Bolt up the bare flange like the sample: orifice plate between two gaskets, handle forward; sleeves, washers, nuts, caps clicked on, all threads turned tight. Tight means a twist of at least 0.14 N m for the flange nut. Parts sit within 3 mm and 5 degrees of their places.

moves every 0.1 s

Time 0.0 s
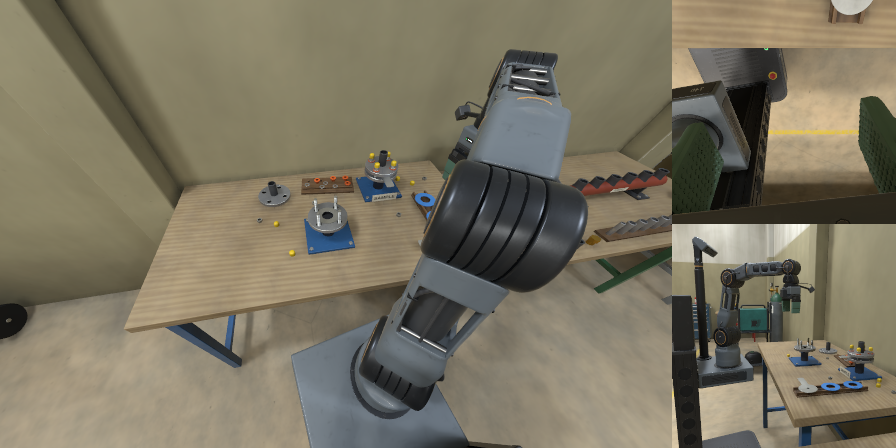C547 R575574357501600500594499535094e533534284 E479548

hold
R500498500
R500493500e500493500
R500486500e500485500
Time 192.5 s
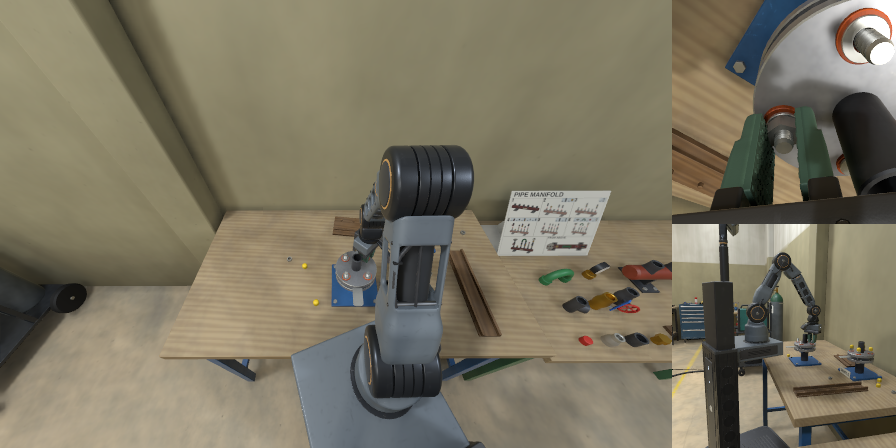C547 R525659360499600500432500427018e526542309 E479548

hold
hold
hold
R500500500500506500500
R500500500500513500500
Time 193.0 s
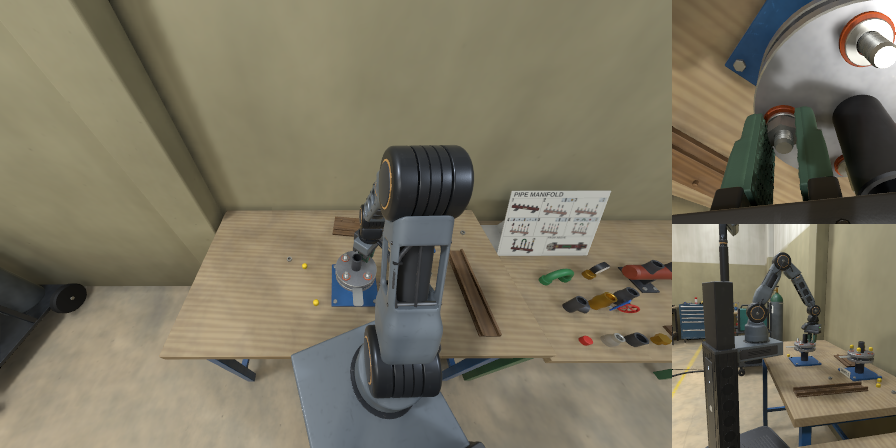C547 R525659360500600500433500426018e526542309 E479548

R500500500500516500500
R500500500500515500500
R500500500500510500500
hold
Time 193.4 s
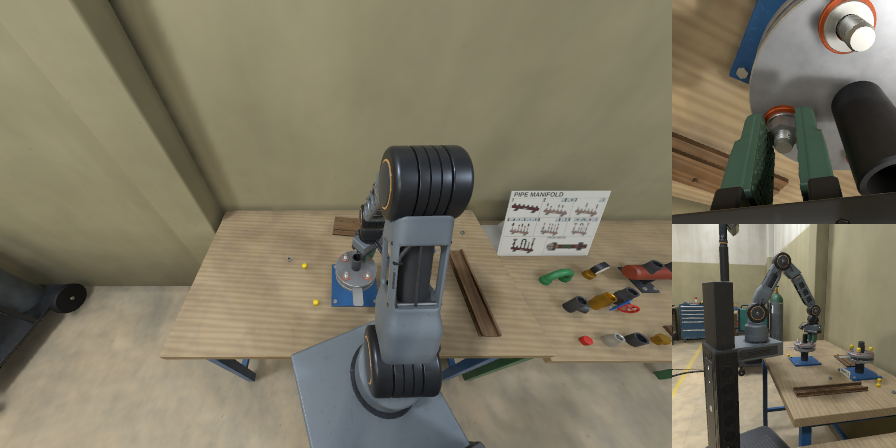C547 R525659360500600500421500439018e526542309 E479548

hold
R500500500500501500514
hold
hold
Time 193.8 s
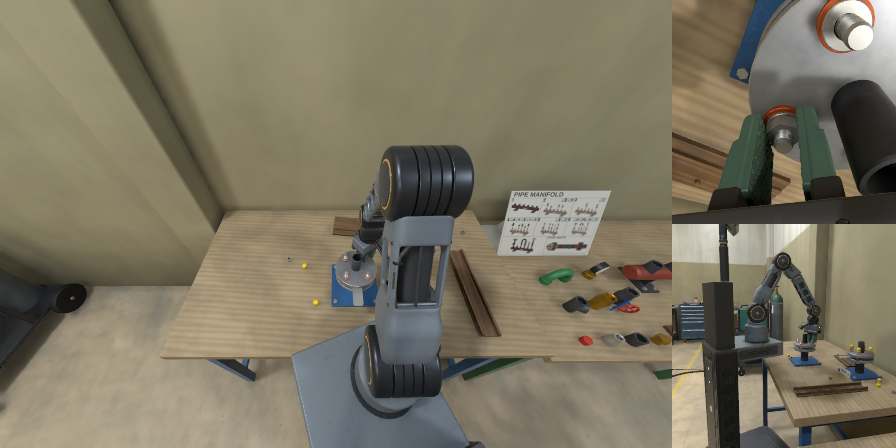C547 R525659360500600501420500440025e526542309 E479548

hold
hold
hold
R500497500
R500486500
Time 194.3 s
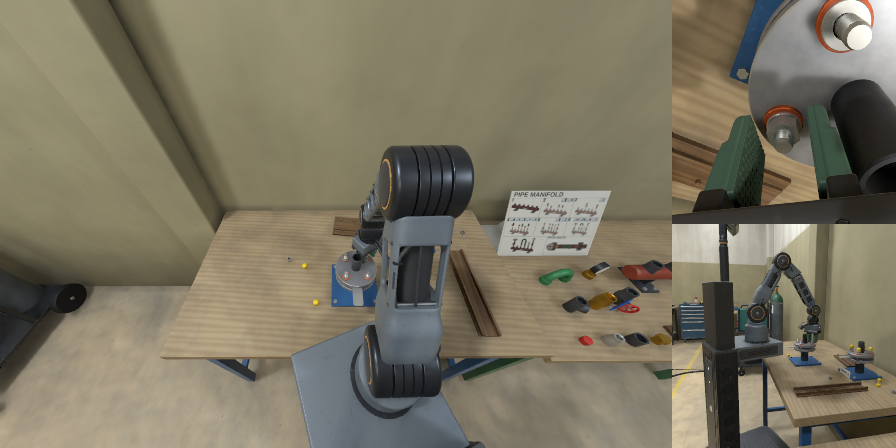C547 R525659360500600500420500440032e526542308 E479548

R499471500
R494457501
R485452503500497500500
R468468507499485500500
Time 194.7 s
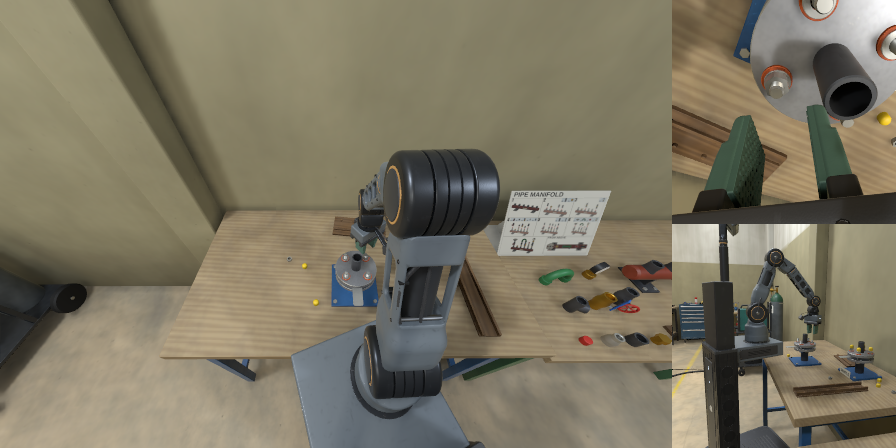C547 R522643360500600501421500439032e525537297 E479548

R454491510499472500500
R449513512500463500500
R450524511500459501500
R452530510500458501500
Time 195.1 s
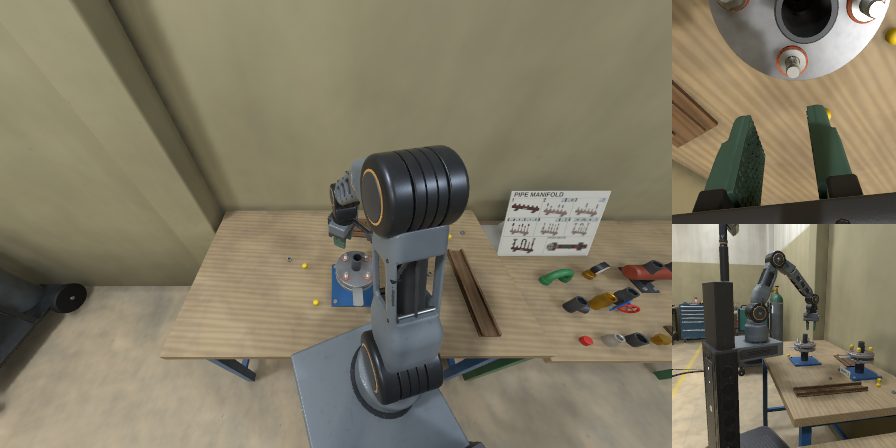C547 R502644365500600500459500409032e519540303 E479548

R453533510500458501500
R454534510501458500500
R454533509501458500500
R454533509500457501500
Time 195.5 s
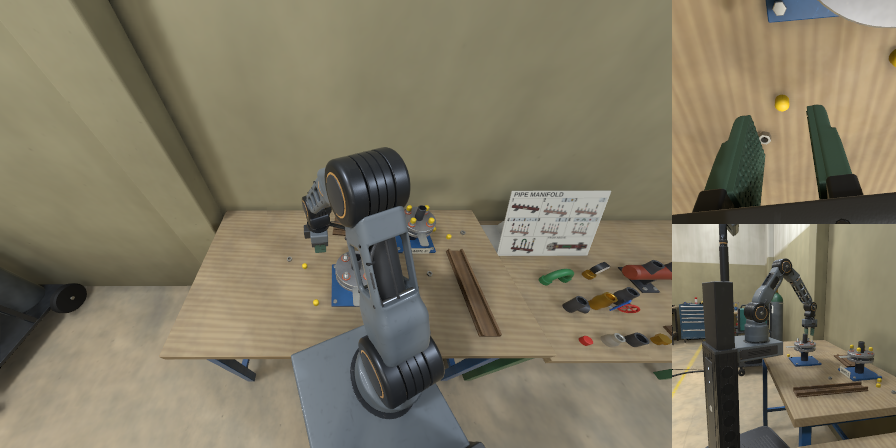C547 R483658369500600500518500402032e507548315 E479548

R453534510500457501500
R453534510500458501500
R454534509500458501500
R457533509501460501500
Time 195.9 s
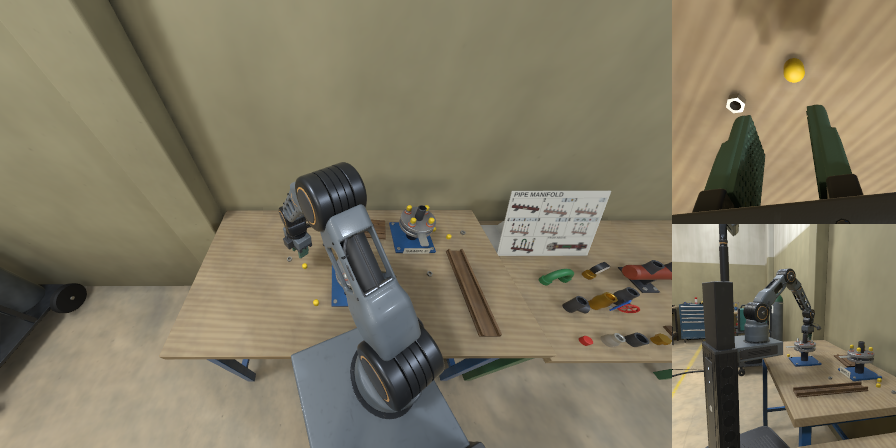C547 R463671373500600500572500430032e495561324 E479548

R461530508501463501500
R471524506500472501500
R482518504500482501500
R491512502500491500500
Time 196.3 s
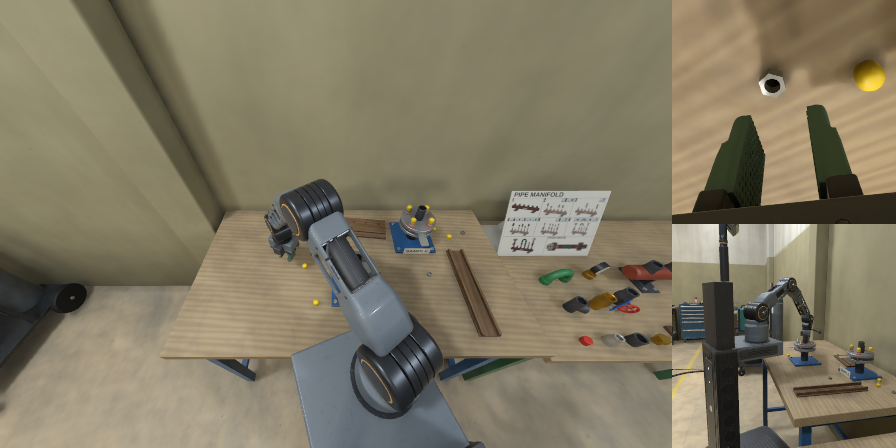C547 R451681376500600500594500465032e487572328 E479548

R496507501
R498503500
hold
hold
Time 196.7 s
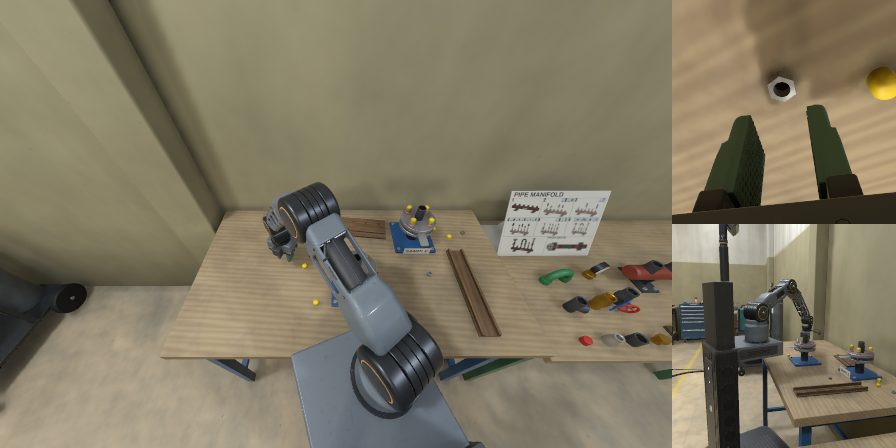C547 R449683376500600500595500467032e486574328 E479548

hold
R502509505
R504517509
R504519509
